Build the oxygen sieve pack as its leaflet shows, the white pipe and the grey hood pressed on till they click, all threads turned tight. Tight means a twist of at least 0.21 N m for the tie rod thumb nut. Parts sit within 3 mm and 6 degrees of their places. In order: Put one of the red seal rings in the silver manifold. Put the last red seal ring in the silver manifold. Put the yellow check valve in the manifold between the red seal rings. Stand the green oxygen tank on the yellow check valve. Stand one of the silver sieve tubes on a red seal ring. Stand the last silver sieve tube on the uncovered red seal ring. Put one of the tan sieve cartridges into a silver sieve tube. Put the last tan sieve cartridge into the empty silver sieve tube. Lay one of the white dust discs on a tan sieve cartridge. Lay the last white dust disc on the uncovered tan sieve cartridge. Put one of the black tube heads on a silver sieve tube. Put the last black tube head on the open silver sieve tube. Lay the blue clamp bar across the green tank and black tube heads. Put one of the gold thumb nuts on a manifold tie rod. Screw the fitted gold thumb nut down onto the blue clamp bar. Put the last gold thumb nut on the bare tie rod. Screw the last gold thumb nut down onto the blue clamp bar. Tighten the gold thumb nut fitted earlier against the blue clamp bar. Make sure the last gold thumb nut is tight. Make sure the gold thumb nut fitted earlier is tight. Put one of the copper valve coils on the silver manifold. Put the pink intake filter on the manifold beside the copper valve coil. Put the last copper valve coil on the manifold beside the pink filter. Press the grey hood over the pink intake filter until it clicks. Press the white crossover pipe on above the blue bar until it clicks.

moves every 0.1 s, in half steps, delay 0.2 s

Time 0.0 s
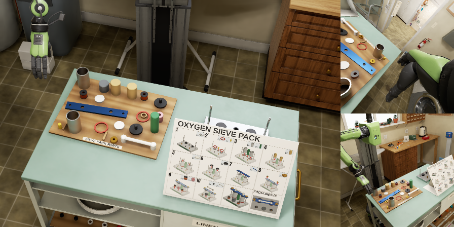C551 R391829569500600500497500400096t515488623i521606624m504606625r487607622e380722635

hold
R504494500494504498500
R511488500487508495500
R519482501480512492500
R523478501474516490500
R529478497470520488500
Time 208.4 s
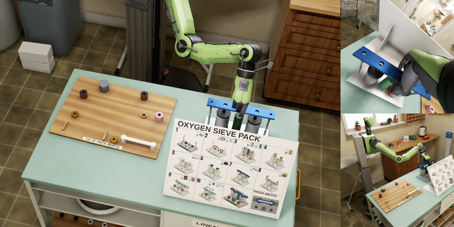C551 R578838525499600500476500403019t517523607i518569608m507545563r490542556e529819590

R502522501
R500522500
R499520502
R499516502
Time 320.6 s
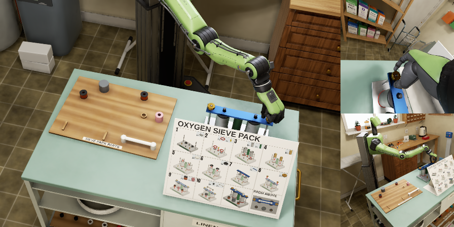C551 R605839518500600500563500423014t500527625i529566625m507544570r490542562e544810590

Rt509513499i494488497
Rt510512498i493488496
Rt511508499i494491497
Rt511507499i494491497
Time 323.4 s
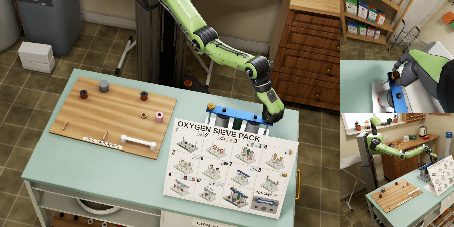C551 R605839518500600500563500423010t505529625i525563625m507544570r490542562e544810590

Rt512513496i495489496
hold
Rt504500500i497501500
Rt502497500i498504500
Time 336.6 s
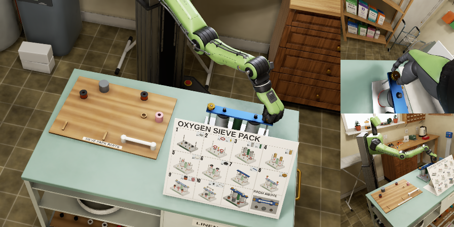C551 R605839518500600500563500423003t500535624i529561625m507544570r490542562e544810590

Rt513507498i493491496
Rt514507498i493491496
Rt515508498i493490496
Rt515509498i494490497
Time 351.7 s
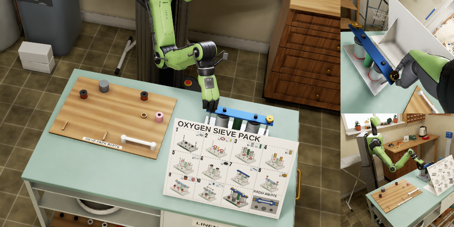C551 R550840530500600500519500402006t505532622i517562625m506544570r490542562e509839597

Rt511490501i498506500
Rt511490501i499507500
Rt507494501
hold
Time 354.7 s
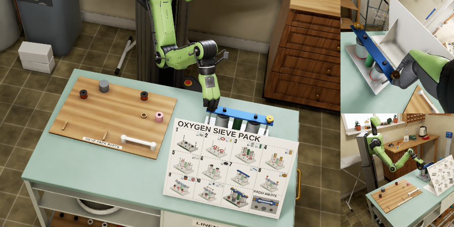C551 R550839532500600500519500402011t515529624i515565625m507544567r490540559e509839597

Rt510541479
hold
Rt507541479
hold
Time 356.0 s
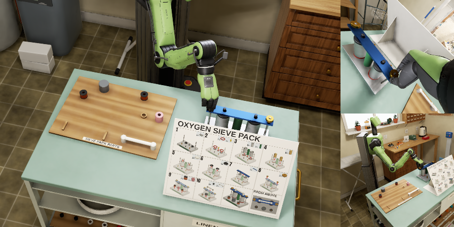C551 R549839531500600500517500401010t522529624i515564624m507544566r490540559e508839597

hold
Rt502540479
Rt500540479
hold
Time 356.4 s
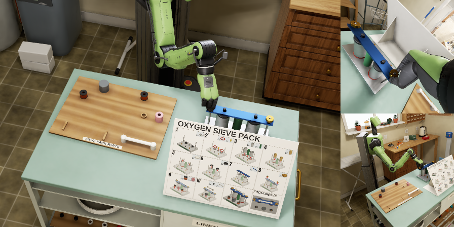C551 R549840532500600500517500401010t523529624i515564624m507544566r490540559e508839597

Rt498541479
hold
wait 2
Rt504540479
hold
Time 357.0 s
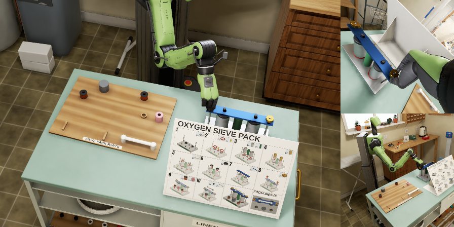C551 R549840532500600500517500401010t522529624i515564624m507544566r490540559e508839597

hold
Rt501540479
R501498498
Rt498541480
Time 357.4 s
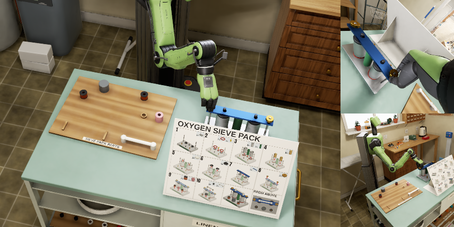C551 R549840532500600500517500401010t525529623i515564624m507544566r490540559e508839597

hold
hold
hold
Rt502540480
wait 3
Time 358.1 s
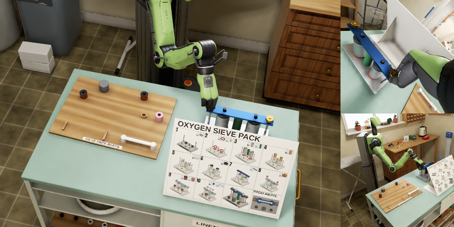C551 R548839532500600500517500401009t526530624i515564624m507544566r490540559e508839597

Rt500540480
Rt499540480
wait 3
Rt501521493i504479492
Rt499500500i500499500
Rt500499500i500502500
Rt500498500i500503500
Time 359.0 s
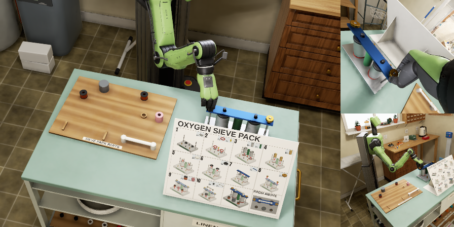C551 R548839531500600500517500401010t527529624i515564624m507544566r490540559e508839597

Rt500498499i500503500
Rt497492499i500508500m500500502r500500502
Rt493492500m500500505r500500504
Rt492495501i500504501m500500506r500500505
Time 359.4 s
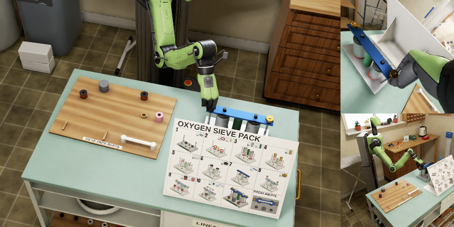C551 R549839531500600500517500401016t526525624i515568625m507544566r490540559e508839597

Rt493499501m499500505r500500504
Rr500500503
Rt497501500m500500502
hold
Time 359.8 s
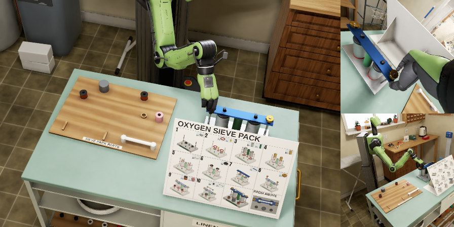C551 R549839531500600500517500401025t517519624i515574626m506544573r490540564e508839597

Rm500500501
hold
hold
R498500499
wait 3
R510500502500496500500
R516500502500494500500
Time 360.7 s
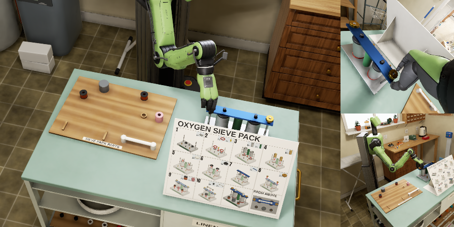C551 R548839531500600500516500401025t515519624i515574626m506543574r490540566e508839597

R513500501
R506500500
R502500501
hold
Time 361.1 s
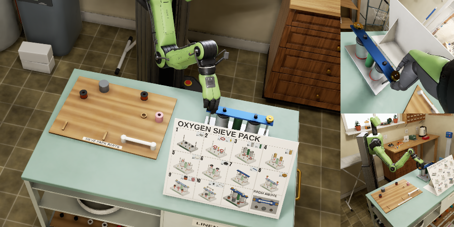C551 R551839531500600500519500402025t515519624i515574626m506543574r490540566e509839597

Rt500504500i500495500
Rt500512500i500487500
hold
Rt500504500
Rt500507498i501490497m500500499
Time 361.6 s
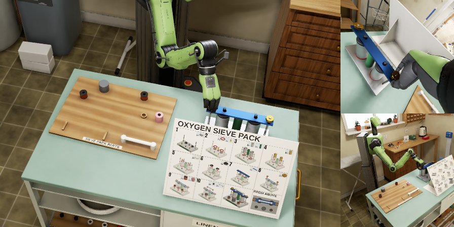C551 R551839531500600500519500402015t515525625i515566627m506543574r490540566e509839597

Rt501507497i502489496m500500498r500501498
Rt501513497i502485496m500500497
Rt501514497i502485496m500500497r500500497
Rt501515497i502484496r500500498
Rt501516496i503483495m500500498
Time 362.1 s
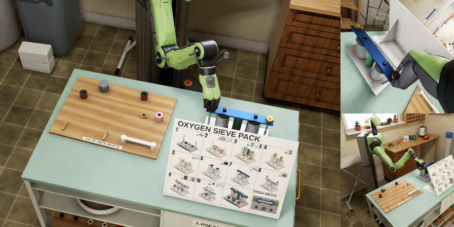C551 R551839531500600500519500402014t515526624i515565626m506544572r490541564e509839597

Rt501517496i503481494r500501499
Rt501518496i503480494
Rt501519495i503479493m500500499r500500499
Rt502520494i504478492r500500499
Rt502521494i504477492m500500498r500500498
Rt502522493i504476491m500500498
Rt502523493i504475491m500500498r500501498
Rt502524492i505474490m500500498
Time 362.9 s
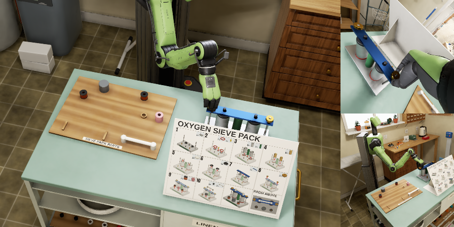C551 R551839531500600500519500402013t515527625i515565626m506544567r490541560e509839597

Rt501519494i503480493
Rt500506499i499493498m500500501r500499500
Rt500499500i498501500r500499501
Rt501498500i500502500
Rt501497500i500503500
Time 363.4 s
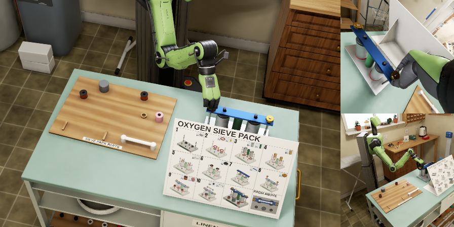C551 R551839531500600500519500402014t514526625i515566626m506544567r490542559e509839597

Rt501496500i499503500
Rt500493500i499508499m500500502r500499503
Rt500496500i500506499m500500505r500499505
Rm500500505
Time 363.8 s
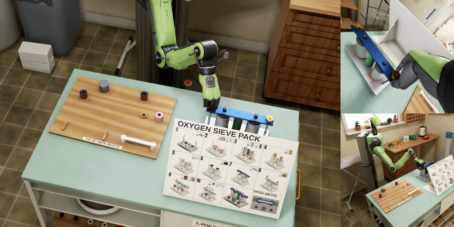C551 R551840531500600500519500402020t515522625i515570626m506544567r490541560e509839597

Rm500500504r500500503
Ri500499500r500500502
Rt500501500
Rm500500501
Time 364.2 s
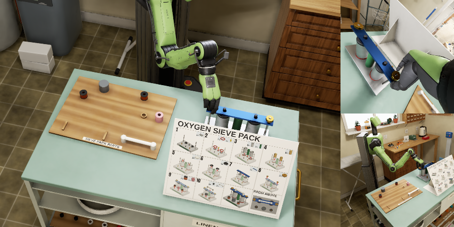C551 R551839531500600500519500402025t515519625i515574625m506544573r490540566e509839597

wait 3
R499498502
hold
R500500500
hold
R500500500
Rt500505500i500496500
Rt500512500i500488500
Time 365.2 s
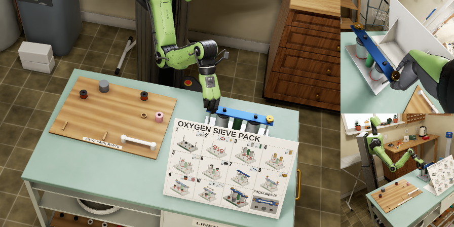C551 R551839531500600500519500402024t515520625i515574625m507544574r490540566e509839597

Rt500506500i500493500
Rt501512497i502488497m500500499r500500499
Rt501514496i502487496m500500497r500500498
Rt501517495i502484495r500500497
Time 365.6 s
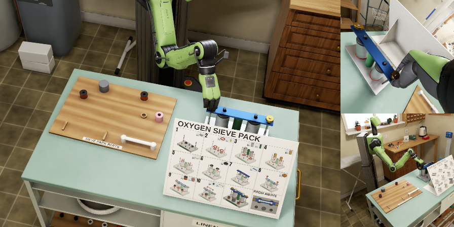C551 R550839531500600500519500402013t515527624i515566625m507544573r490540565e509839597

Rt501518495i502484495m500500497
Rt501519495i502483495m500500497r500501498
Rt502520494i503482494r500501498
Rt502521494i503481494
Rt502522493i504479493m500500499
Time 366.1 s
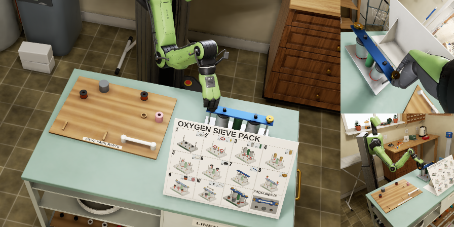C551 R550839532500600500519500402012t515528624i515566625m507544569r490541561e509839597

hold
Rt502524492i503477492m500500499r500500499
hold
Rt503526491i504475491m500500499
Rt503527490r500501499
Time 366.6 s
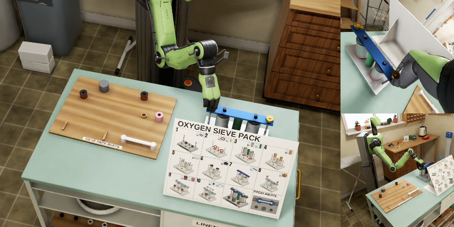C551 R551839532500600500519500402012t515528624i515566625m507544568r490541560e509839597

Rt503528490i505474490m500500499
Rt503529489i505473489
Rt502523493i502478493
Rt500508498i498491497
Rt500499500i498501500
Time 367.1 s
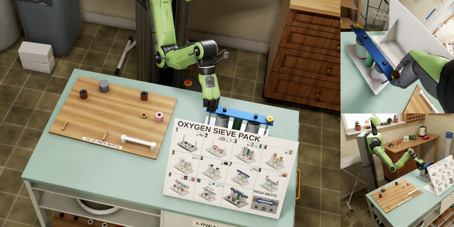C551 R550839531500600500519500402012t516528624i519566626m507544567r490542559e509839597

Rt501498500i500502500
Rt501497500i500503500
Rt501496500i500504500
Rt501494500i500506500m500500504r500499503
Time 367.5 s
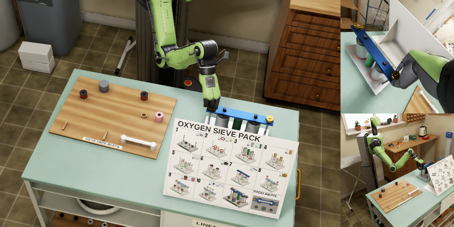C551 R550839531500600500519500402016t515525625i516568625m507544567r490542559e509839597

Rt500496500i500504500m500500505r500499504
Rm499500505r500499505
Rm499500504
Rr500499502
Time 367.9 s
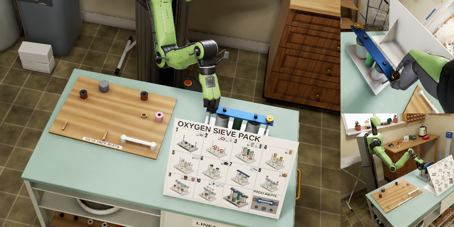C551 R551839531500600500519500402024t515520625i515574625m507544571r490541563e509839597

hold
hold
Rt500509500i500492500r500500501
Rt500513500i500488500
Rt500506500i500493500
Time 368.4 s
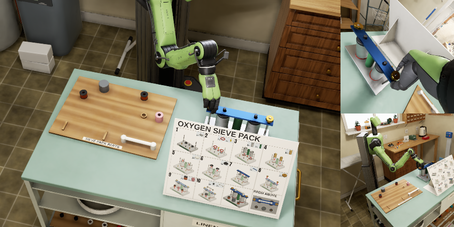C551 R550839531500600500519500402021t515522625i515572626m506543574r490540566e509839597

Rt501511497i501490497m500500499r500500499
Rt503527489i504474489m500500497r500500497
Rt505541480i507461480
Rt505542479i507461479m500500497r500500497
Rt506543478i508460478m500500497r500500497
Rm500500497r500500497
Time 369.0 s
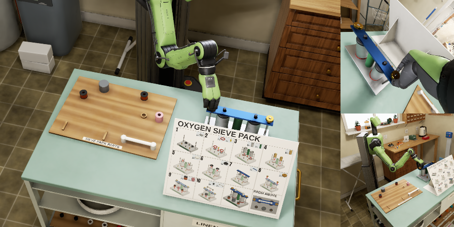C551 R550839532500600500519500402011t515528624i516565625m506544571r490540564e509839597

Ri508459478m500500497r500500497
Rm500500497r500501497
Rt509542479
Rt510542479r500500499
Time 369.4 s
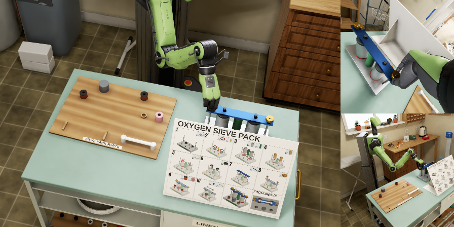C551 R550839532500600500519500402011t515529624i515566625m506544567r490540560e509839597

hold
Rt508542479
Rt505542479
Rt503541479
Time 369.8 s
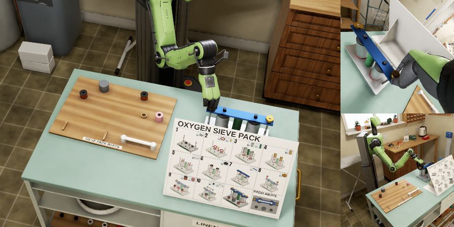C551 R550839532500600500519500402011t519529624i515565625m506544566r490541558e509839597

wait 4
R496498499500502500500
R493498497500504500500
hold
hold
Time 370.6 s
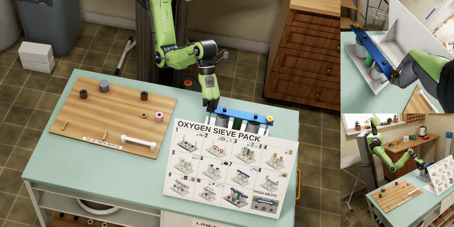C551 R550839532500600500518500402011t519529624i515565625m506544566r490541558e509839597

Rt506541479
hold
R494500498498502499500t505540479
R498498499t501540480
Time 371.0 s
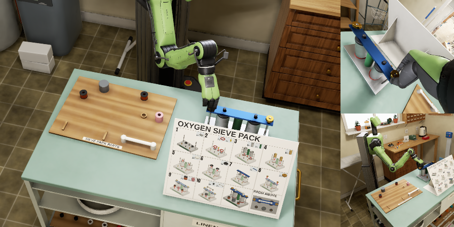C551 R550839532500600500518500402011t523529624i515565625m506544566r490541558e508839597

R499498497t498540480
Rt495539481
hold
hold
hold
